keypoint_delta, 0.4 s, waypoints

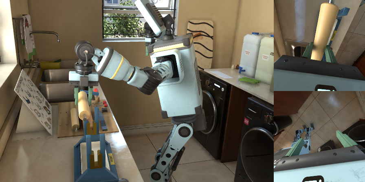R 105 371 2093, 0 100 0, 25 0 97, 110. L -206 383 1003, -5 100 -3, 97 6 22, 40. Base. Camera 666, 1 31 95, 100 -3 0

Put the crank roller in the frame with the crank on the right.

R500502501501500499501500499 L503495487495499500514503504 B500500500
